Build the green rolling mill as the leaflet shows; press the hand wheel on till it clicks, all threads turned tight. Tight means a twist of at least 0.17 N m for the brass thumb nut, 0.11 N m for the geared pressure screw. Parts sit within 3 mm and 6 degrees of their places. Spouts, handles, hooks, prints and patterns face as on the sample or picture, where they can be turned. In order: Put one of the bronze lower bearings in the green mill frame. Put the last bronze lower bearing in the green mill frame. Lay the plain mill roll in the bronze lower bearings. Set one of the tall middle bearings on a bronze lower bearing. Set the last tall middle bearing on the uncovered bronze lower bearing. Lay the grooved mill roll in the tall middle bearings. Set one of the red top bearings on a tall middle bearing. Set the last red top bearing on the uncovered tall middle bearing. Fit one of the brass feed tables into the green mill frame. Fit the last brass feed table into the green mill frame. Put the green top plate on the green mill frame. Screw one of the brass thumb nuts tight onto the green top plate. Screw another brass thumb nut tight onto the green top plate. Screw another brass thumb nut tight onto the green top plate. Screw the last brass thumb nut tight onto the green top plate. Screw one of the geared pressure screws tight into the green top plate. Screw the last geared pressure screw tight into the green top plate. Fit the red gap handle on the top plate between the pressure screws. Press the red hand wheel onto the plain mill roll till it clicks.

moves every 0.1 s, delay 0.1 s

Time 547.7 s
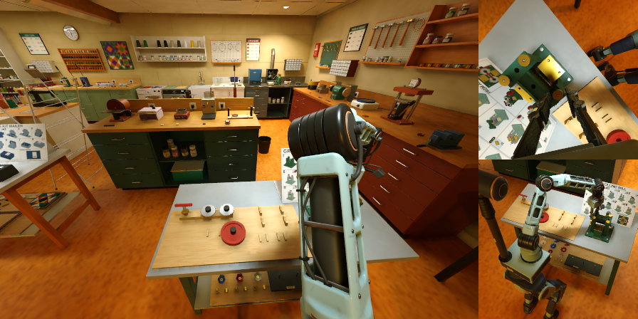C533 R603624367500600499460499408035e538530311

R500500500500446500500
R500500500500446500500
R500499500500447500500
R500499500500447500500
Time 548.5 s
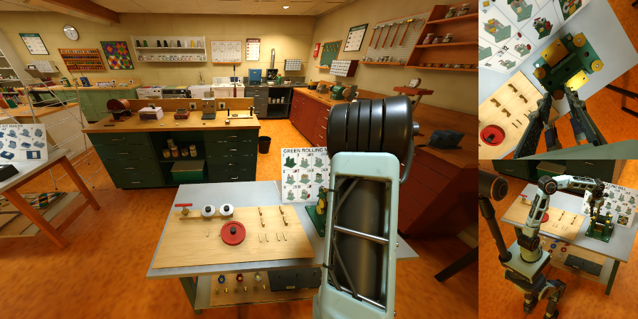C533 R603624367500600499594500466035e548525304

R500500500500446500500
R500500500500446500500
R500500500500447500500
R500500500500446500500
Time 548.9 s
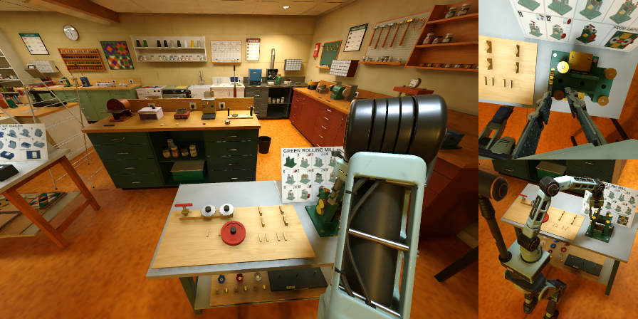C533 R603624367500600500589500545035e553524301

R500500500500447500500e506498496
R500500500500449500500
R499500500501454500500
R500500500501461500500
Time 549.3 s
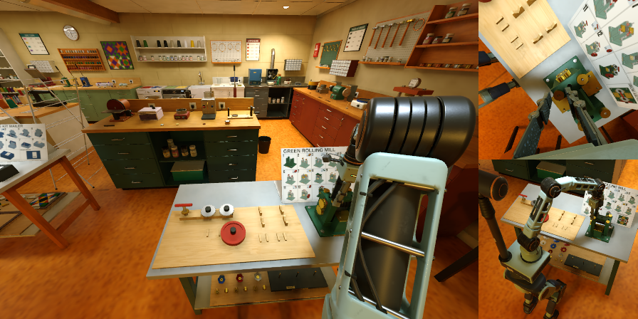C533 R602624367500600499520501598035e556523299

R500499500500472500500
R500500500500481500481
R500500500500490500500
R500500500
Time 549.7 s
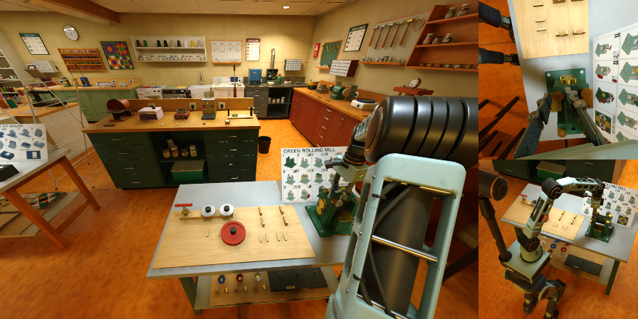C533 R602624367500600499477501597035e559523297

hold
hold
hold
hold
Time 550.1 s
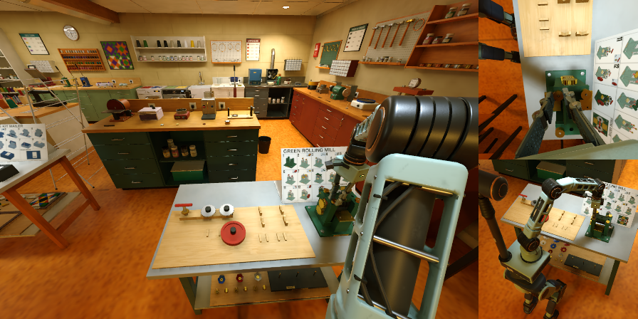C533 R603624367500600499471500596023e559523297

R500500500500514500490
R500500500500529500500
R500500500500541500500
R500500500500549500500
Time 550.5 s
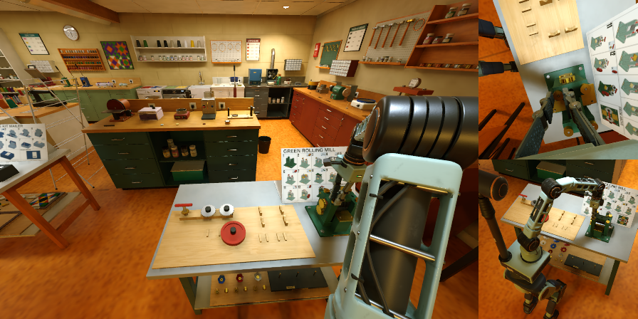C533 R602624367500600500493500600022e558523297

R500501499500554500500
R500501499499554500500e488503508
R500501499499555501500
R500501498499555501500
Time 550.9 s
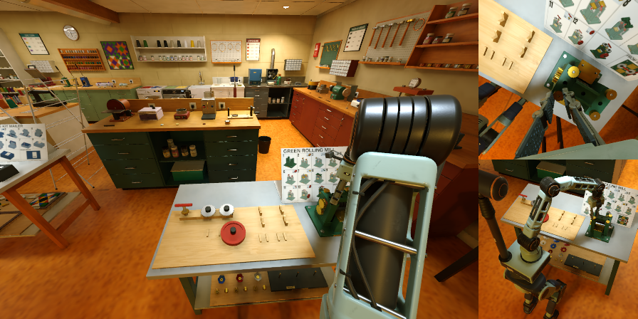C533 R603624367500600500565500576022e554523300

R500501498499555500500
R499501498499555500500
R499501498499554501500
R499501498499553501500e488505509
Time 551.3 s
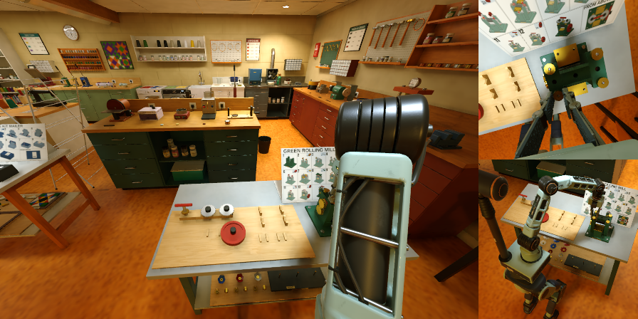C533 R603624367500600500600500493022e550524302

R498501498499555501500
R498501498499554501500
R498501498499554501500
R497501498499553501500
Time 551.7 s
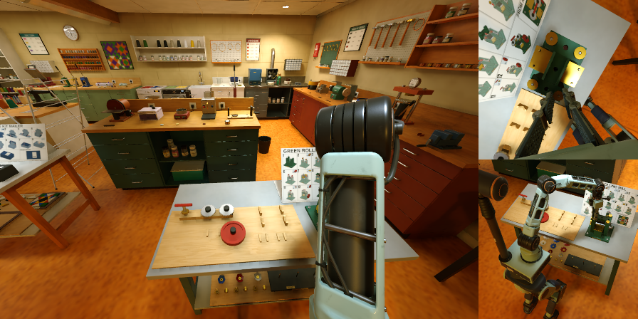C533 R603624367501600500563500422022e545526306

R497501498499555501500e487508511
R497501499499555502500
R497501499499554501500
R497501499499552501500
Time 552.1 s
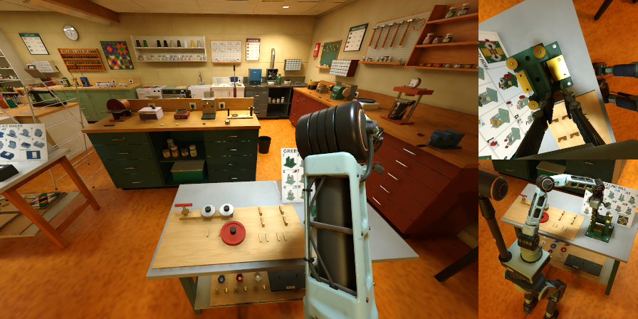C533 R603624367500600500485500401022e540529310

R497501500500547501500e488510511
R497501500500541501500
R497501501499533500500
R498501501499527501500
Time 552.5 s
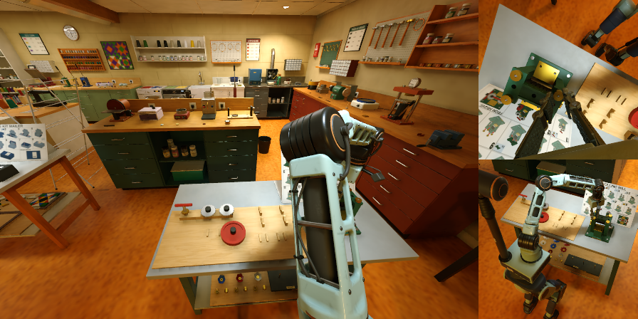C533 R603624366500600500426500433022e535533314

R498501501500525501500
R498501501500525501500
R498501501500524500500
R498501501500524500500
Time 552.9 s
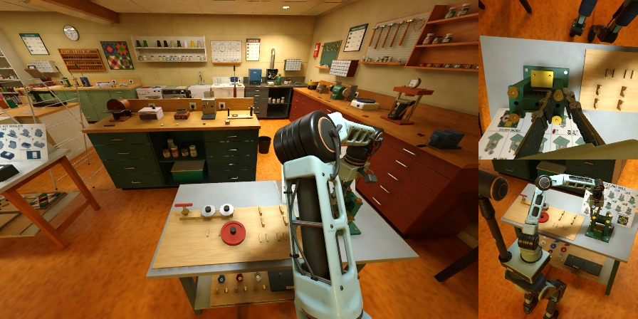C533 R603624366500600500406500466022e533535317

R499501501500519500500
R500500500500494500500
hold
hold
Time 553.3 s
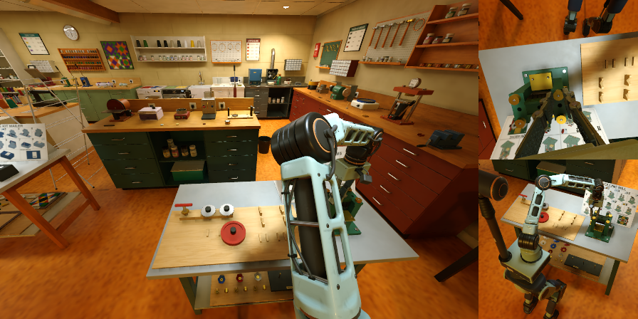C533 R603624366500600500402500478023e532536317

hold
hold
R500500500500499500510
hold
hold
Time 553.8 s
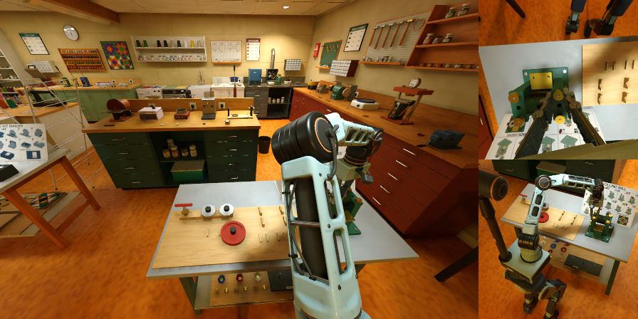C533 R603624366500600500404500474025e532536317

hold
R500498500
R499493500
R496487500500498500500
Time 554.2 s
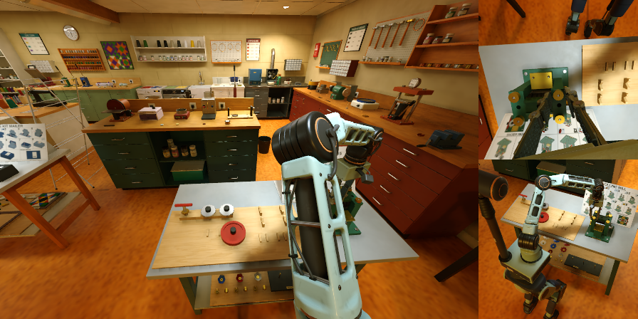C533 R603624366500600500404500473033e532536317

R487483501500493500500
R475485502500488500507
R462496504500481500500
R453506505500476500500
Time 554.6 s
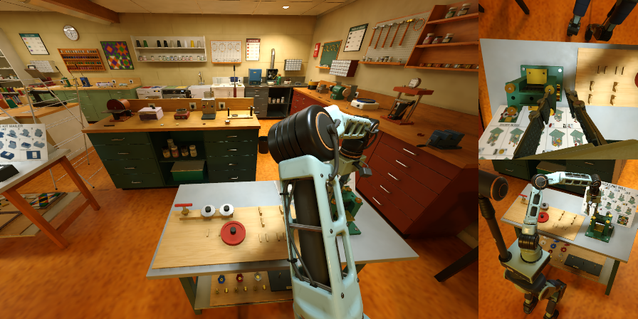C533 R595617367500600500408500460036e529532313

R450510505499475500500e476492485
R449511505499475500500e478494485
R449511505500475500500e481493484
R449510505500474500500
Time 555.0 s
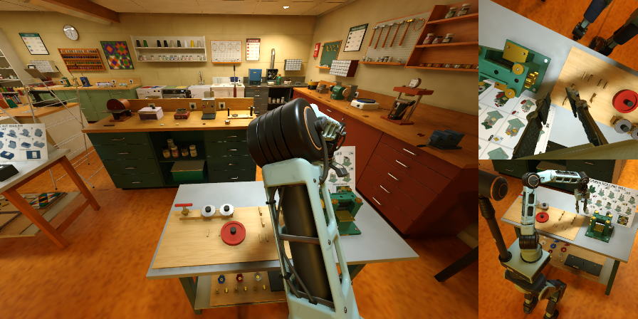C533 R573622369501600500430500429040e519528305

R448510505500474500500
R448511505500475501500
R448511505500475501500
R450510505500475500500
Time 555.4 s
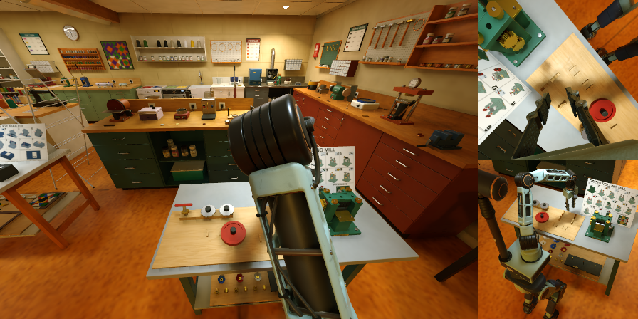C533 R550626372501600500463500407040e513525299

R450510505500474500500
R449510505500475501500
R449511505500475501500e486505498
R449511505500474500500
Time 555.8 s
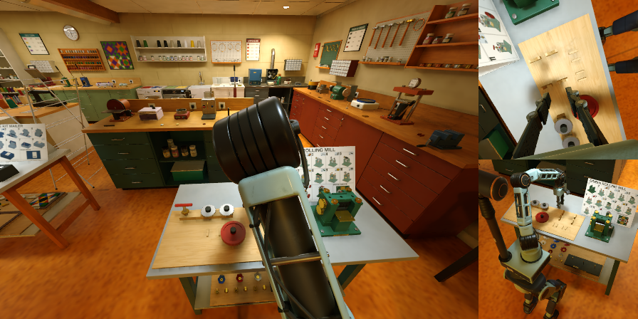C533 R528631374501600500501500400040e508525296

R449511505500475500500
R449510505500475501500
R450510505500475501500
R449510505500475501500
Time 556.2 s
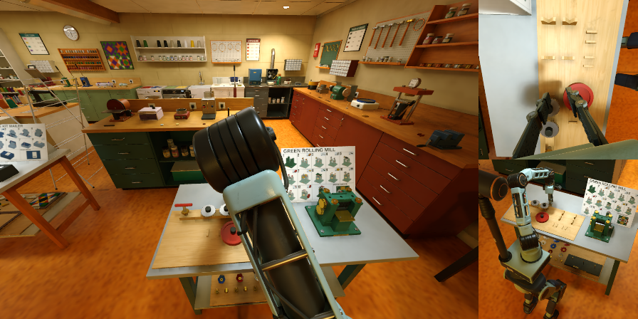C533 R505636376501600500539499408040e501529296

R450511505501475501500
R450511505501475501500
R451510504500475500500e483515506
R453509504500476500500e483517506
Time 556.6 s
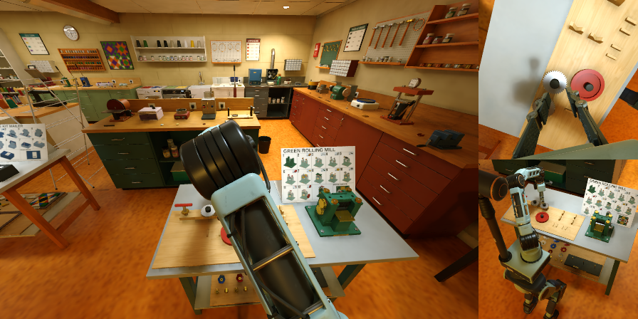C533 R483641379501600500572500430040e495534299

R460508504500481501500
R470506504501485501500
R480504502501490501500
R488503501500494501500
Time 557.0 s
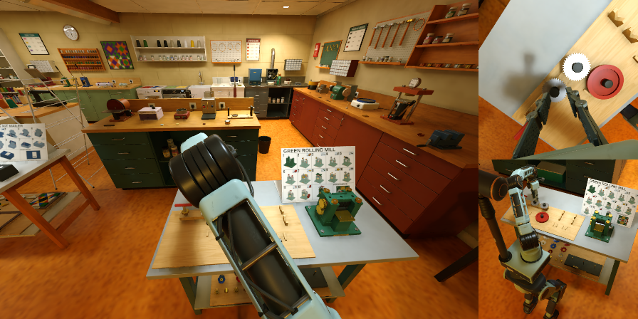C533 R467644380501600500588500453040e489540301

R496501501
hold
hold
hold
R501506501
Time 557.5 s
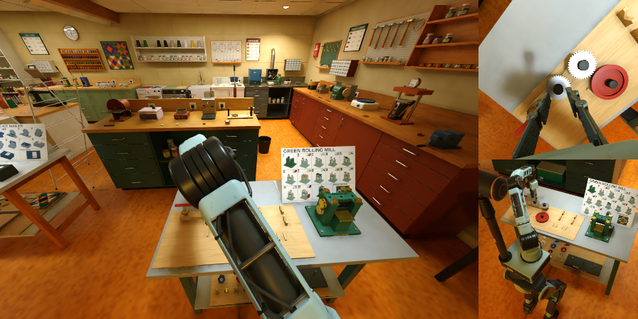C533 R465644381500600500590500455040e489542302

R501512501
R501517501
R501518502
R501514501
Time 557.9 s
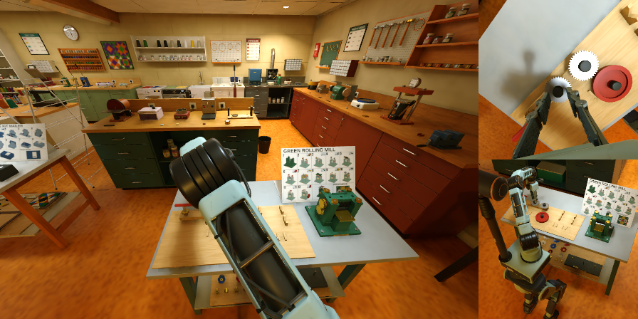C533 R465649381500600500589500455040e488543303

R500508500
hold
hold
R500500500500500500479
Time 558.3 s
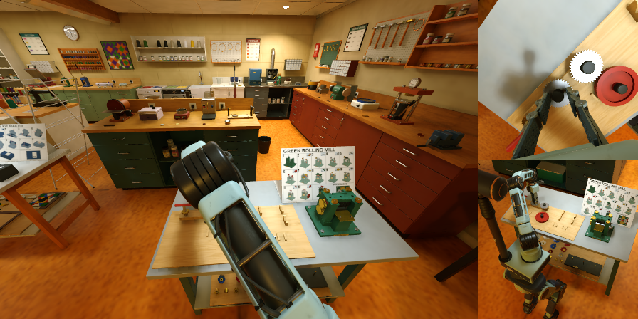C533 R465653381500600500589500455040e488545305

hold
hold
hold
hold
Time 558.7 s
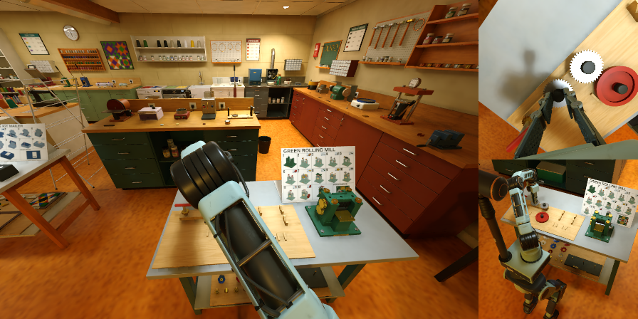C533 R465653381500600500589500455027e488545304

hold
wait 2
R500494500
R500486500
R504474500500498500500
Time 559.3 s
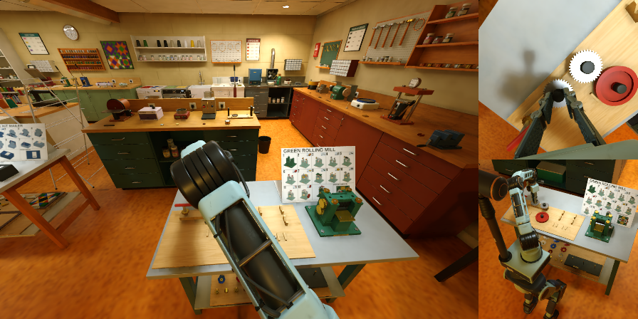C533 R466652381500600500589500455027e488545304

R510466500500496500500
R524468500500491500500
R537474499500485500500
R547481499500481500500
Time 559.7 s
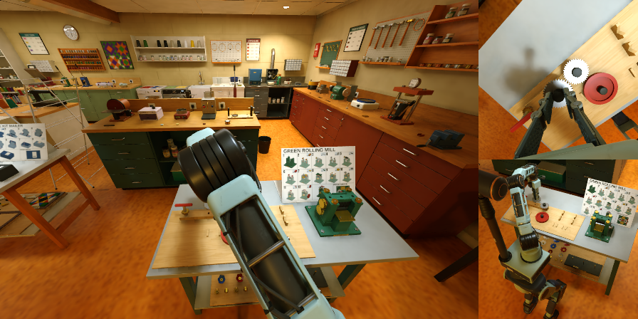C533 R470640381500600500593500462027e493538302

R551484498500478500500e526480495
R554485498500477499500
R553486499500478499500
R554487499500478499500
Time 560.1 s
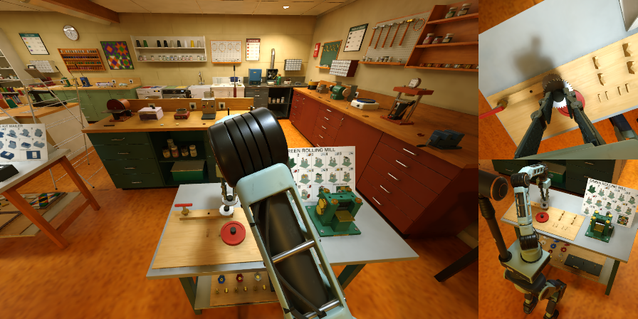C533 R495632380500600500600500497027e504529299

R554487499500478500500
R554486499500477500500
R554486498500477499500
R552487498500478499500
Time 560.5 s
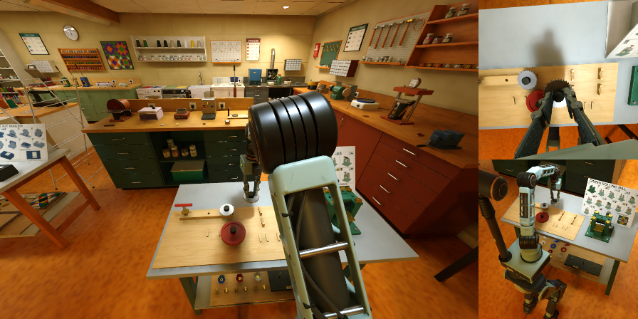C533 R519627380499600500595501531027e517523298

R554486499500478499500
R553486499500478500500e520497500
R554486499500477500500
R552487499500478499500
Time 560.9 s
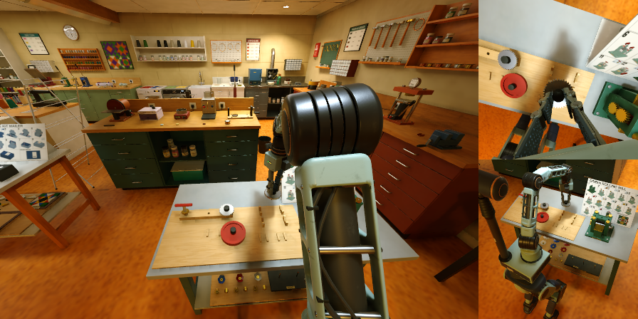C533 R540621379499600500582501558027e528521297

R554487499500477499500
R553487499500478500500
R554487498500478500500
R552487498501478499500
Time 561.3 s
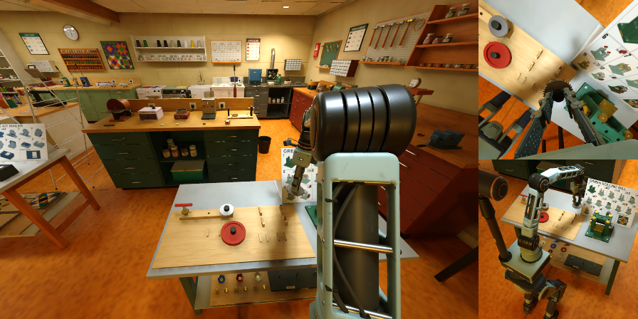C533 R567615378499600499554501584027e538521298

R552487499501477499500
R554486499500477499500
R554488499500478500500
R555491499501477499500
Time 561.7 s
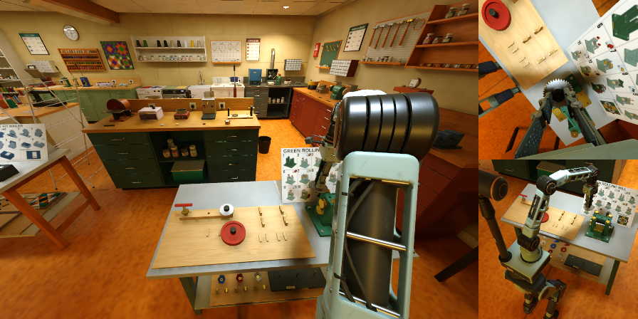C533 R590610377499600499523501597027e548523301

R554495498501477499500e525513511
R554498498500477499500
R554501499500478499500
R548502499501480500500
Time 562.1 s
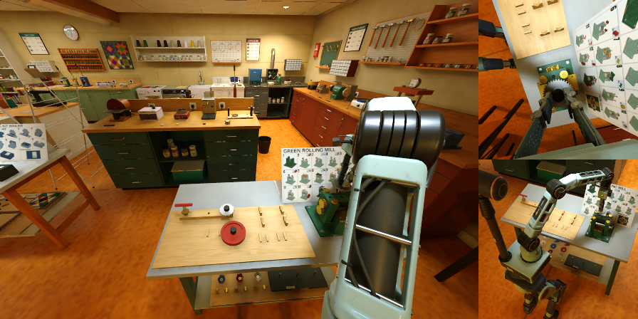C533 R614608377499600499488501599027e560529306

R539502499501484500500
R524505499500490499500
R510508500500495499500
R503505501
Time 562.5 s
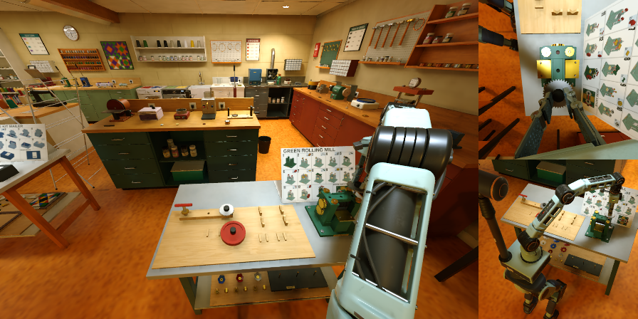C533 R628611376499600499468501595027e572537309

hold
hold
hold
R497502499
R496505498500500499500
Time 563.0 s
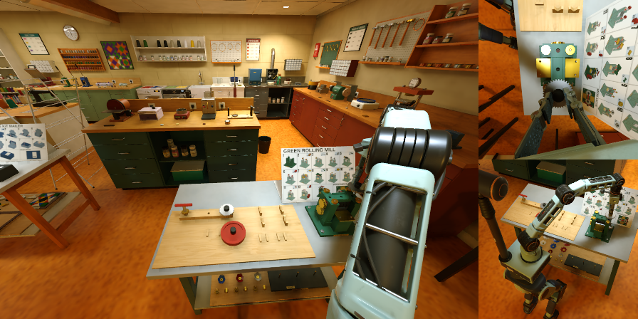C533 R629612376500600499468501595027e572538309

R497506499
R499506499
R500506500
R500505499
